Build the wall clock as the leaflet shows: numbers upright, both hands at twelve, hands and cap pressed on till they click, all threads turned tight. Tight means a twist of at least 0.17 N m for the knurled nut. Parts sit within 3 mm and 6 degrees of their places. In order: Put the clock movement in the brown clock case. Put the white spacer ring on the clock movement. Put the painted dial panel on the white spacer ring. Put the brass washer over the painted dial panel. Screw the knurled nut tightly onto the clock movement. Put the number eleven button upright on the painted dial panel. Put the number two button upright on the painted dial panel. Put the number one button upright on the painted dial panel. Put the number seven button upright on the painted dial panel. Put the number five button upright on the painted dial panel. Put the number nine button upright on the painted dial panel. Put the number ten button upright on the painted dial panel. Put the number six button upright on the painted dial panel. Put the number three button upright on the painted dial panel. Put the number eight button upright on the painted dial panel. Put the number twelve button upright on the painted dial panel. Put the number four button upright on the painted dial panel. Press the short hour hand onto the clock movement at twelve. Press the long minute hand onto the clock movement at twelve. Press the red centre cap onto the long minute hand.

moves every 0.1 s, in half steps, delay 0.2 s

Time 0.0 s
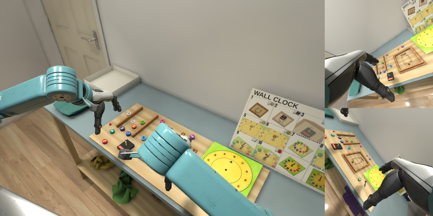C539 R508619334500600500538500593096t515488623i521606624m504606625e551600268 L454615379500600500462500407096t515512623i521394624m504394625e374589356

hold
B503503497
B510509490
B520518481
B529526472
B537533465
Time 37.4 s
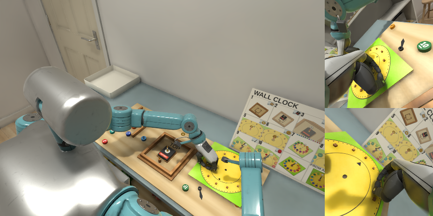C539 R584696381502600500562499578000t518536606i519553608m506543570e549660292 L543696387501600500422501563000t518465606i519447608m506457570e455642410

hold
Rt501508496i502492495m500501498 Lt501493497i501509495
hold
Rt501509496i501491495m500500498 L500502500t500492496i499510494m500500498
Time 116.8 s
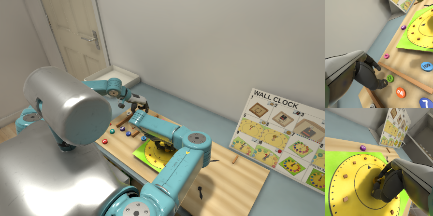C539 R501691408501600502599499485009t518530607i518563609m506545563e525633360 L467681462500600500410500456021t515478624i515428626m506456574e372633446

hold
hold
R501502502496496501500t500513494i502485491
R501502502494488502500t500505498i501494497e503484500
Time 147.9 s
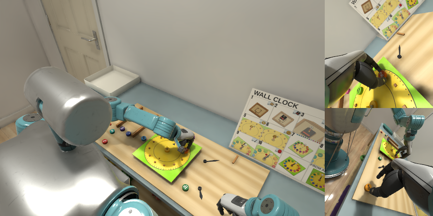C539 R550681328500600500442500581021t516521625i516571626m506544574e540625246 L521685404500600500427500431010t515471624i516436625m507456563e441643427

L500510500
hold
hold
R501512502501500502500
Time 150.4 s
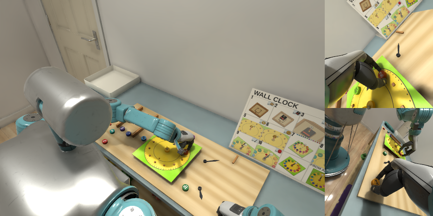C539 R550694329500600500442500582010t515529624i516564625m506544571e543624248 L521688404500600500427500431015t515474624i515433625m507456563e441644427

hold
Rm500500497 L500498500
L500496500
R500494500m500500497 L500490500t500501500i499500500m500501503e502488503
R500484500 L500482500t500502500i499499500m500500506
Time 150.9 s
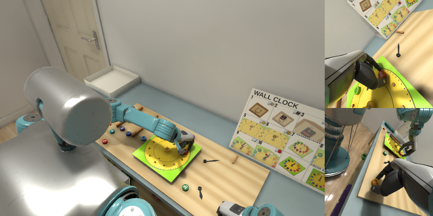C539 R550694329500600500442500582010t515529624i516564625m507544567e543624248 L521688405500600500427500431015t515474624i516431625m507456563e441644427

R496474511502506499500m500501498 L491474505500508500500m500500506
R489468529502518499500 L479466512500518500500m499500506
R484470551500534500500 L460466521500530500500m499500505
R478476570498550501500 L448472528500542500500m500501503
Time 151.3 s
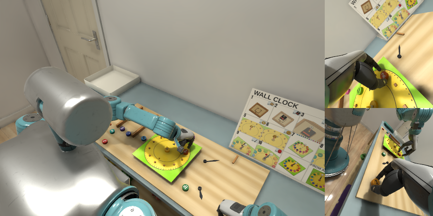C539 R550691330500600501443499582010t515529624i516564625m507544564e542625248 L520684405500600500426500433017t515476624i516431625m507456568e440641428

R471482580500558500500 L439476532500548500500m500500502
R470484582500558500500 L431480535500554500500t500501501m500500502
R472488578503556500500 L427484539500558503500e393480548
R473490576503556500500 L423488542500562503500e391476539
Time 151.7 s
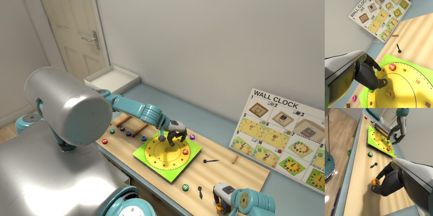C539 R546686343500600500473501596011t515529624i516564625m507545563e545623251 L510678410501600501410501456017t515476624i516430625m506457573e426639439

R472492578501556502500 L419490542498564501500e386478530
R470492582500558500500 L416494545498568501500e392474520
R470492586502562499500 L411494548498570501500
R470492592503568500500e531492661 L405498551498574501500
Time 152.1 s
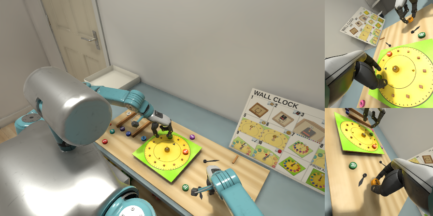C539 R540684359500600500513500599011t515529624i516564625m507545563e554621266 L494675418500600501400500499018t515477625i516430625m506457574e403635447

R469494597503572500500e512494683 L400502554498580501500
R464496604500574500500e489498695 L393506558498586501500
R462496611500578500500e460506700 L390512560498590501500
R460498612500582500500e436512689 L401518551498580501500
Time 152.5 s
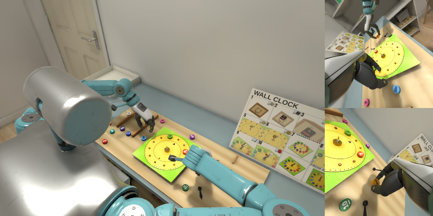C539 R533682379500600500558500582011t515529624i516564625m507545563e561619299 L474674429501600501414500551018t515477625i516430625m506457574e383632448

R460500609500580500500e416518669 L422524540500562503500
R465504595499570498500 L450526526500540503500
R470508576499556498500 L473526514500522503500
R481510550502538499500 L488516504500510503500
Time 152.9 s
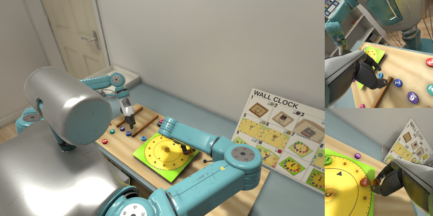C539 R525682402500600500593500537011t515529624i516564625m507545563e549621338 L454677440502600501455500589018t515477625i516430625m506457574e377633447

R490510530502522499500 L498506501
R495506514502510499500 L502502499
hold
R500500500
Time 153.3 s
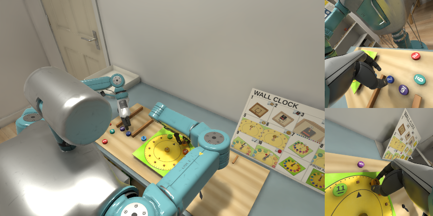C539 R520684414500600500600500506011t515529624i516564625m507545563e536625354 L450681442501600500464500593018t515477625i516430625m506457574e377634447

hold
Rt502512497m500500499
hold
hold
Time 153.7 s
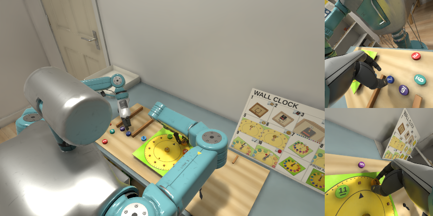C539 R520684415501600500600499505011t515529624i516564625m507545563e535625354 L450681441501600500464500593018t515477625i516430625m506457574e377634447

R501502502500504500500
R502506503500514503500
R502510503500516503500
R501510502
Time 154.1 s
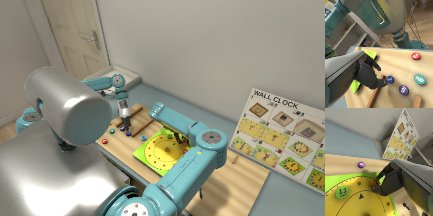C539 R520684415500600500600500503011t516529624i516564625m507545563e535625354 L450681441501600500464500593018t515477625i516430625m506457574e377634447

R500510500
R500512500
R500512500
R500508500
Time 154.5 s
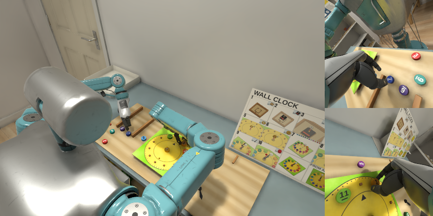C539 R520686415499600500600501497011t516529624i516564625m507545563e533627355 L450681441501600500464500593018t515477625i516430625m506457574e377634447

hold
hold
L501514502t500501500i499498501
L502528503
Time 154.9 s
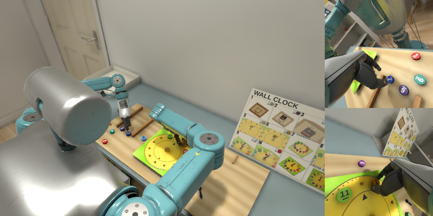C539 R520688415500600500600500497011t516529624i516564625m507545563e533628355 L450681441501600500464500593018t515477625i516430625m506457574e377634447

L502542503500500503500i500499500
L501548502
L503544500500500500500
L501532502
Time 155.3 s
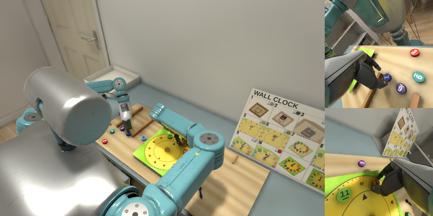C539 R520688415500600500600500497011t516529624i516564625m507545563e533628355 L450688442499600500464500593020t515478625i515428626m506457574e378636446

L500520500
L500512500
hold
hold
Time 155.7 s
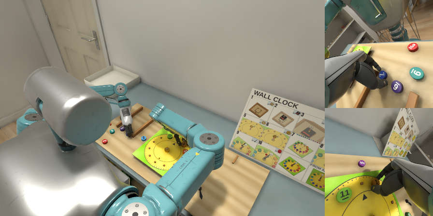C539 R520688415500600500600500497011t516529624i516564625m507545563e533628355 L450694442500600500464500593020t515478625i515428625m506457574e379639446

hold
Rt501506499i501494499 Lt501493500i500505500
Rt499500500i500499500 Li500510500
Rt500499500i500501500 Li500504500
Rt500499500i500502500 Lt500495500i500505500
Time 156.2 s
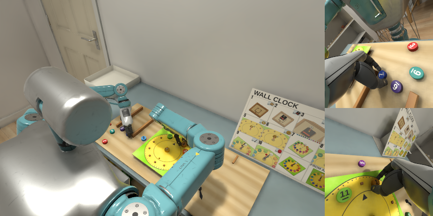C539 R520688415500600500600500497011t516528624i516565625m507545563e533628355 L450694442500600500464500593016t515475625i515431625m506457574e379639446

Rt500498500i500502500 Lt500496499i500503499m500500499
Rt500497500i500503500 Lt500492498i501509498m500500497
Ri500503500 Lt501487496i502513496
Rt501497500i500503500 Lm500500497
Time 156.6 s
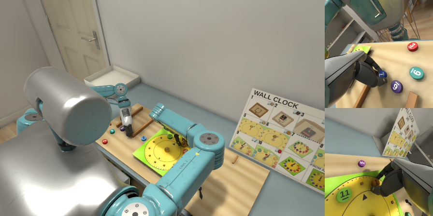C539 R520688415500600500600500497014t515526624i516566625m507545563e533628355 L450694442500600500464500593011t515471625i515434626m506457574e379639446

Ri500503500 Lt501486496i502514496m500500497
Lm500500497
Lm500500497
Rt500500499
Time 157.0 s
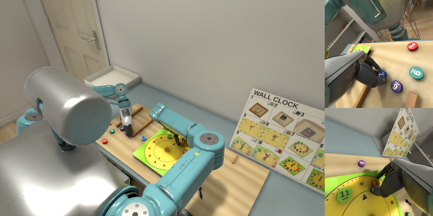C539 R520688415499600500600501497019t516524624i516569625m507545563e533628355 L450694442500600500464500593009t515470624i516435625m506456570e379639446

Lm500500497
hold
Ri500499500 Lm500500497
R500498500t500501501
R500492500 Lm500499498
R500484500t500500501m500499502
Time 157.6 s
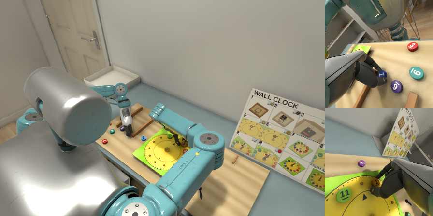C539 R520688415500600500600500497019t516524623i516570625m507545563e533628355 L450694442500600500464500593009t515470624i516435625m506456566e379639446

R502480503500492500500t499499500m500499506 L500494500
R506480508500478500500i499501501e511476491 L500484500
R510482513500462500500m500500506 L505470494500496500500
R509486515500448500500m500500506 L514460479500488500500
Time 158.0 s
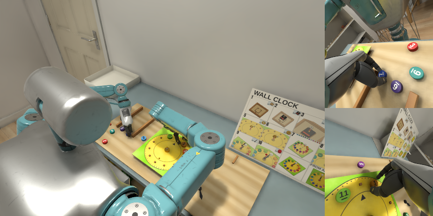C539 R520685416500600500600500499018t516524625i516569625m507544565e534627355 L450694442500600500464500593010t515470624i516435625m506455564e379639446

R513490520500436500500m500500502 L533456457500474500500
R517492525500426500500m500500502 L552458430500458500500e498484504
R517494525500418500500m499500502e542484453 L566462411500448500500
R517496525501416502500e539488452 L569468403499444498500
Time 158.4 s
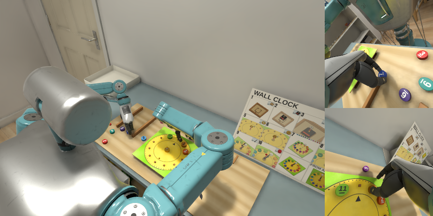C539 R523682419500600500594500535019t515523624i515570626m507543572e539622350 L454686437500600500455500589010t515470624i516435625m506455564e378637446

R518496527501416502500e535496453 L571478402499444498500
R518500527501416502500m500500501e528502461 L573488401499442498500
R518502527501416502500e520504470 L567498410500448497500
R518502527501418502500 L555510427500458497500
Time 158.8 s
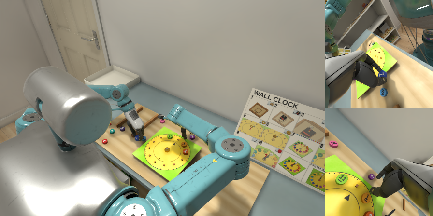C539 R526681425500600499557501582019t515523624i515570626m506543573e547620341 L468680418499600501424499565010t515470624i516435625m506455564e382634447

R517502525501424502500 L538518448500470497500
R514502522501436502500 L521524471499482498500
R511500517503450500500 L509520488499492498500
R507500512502466499500
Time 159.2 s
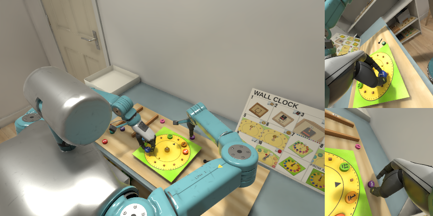C539 R530681430500600499501501600019t515523624i515570626m506543574e549622337 L480681402500600501408499539010t515470624i516435625m506455564e395636447

R503502508500480500500
L500500500
hold
hold
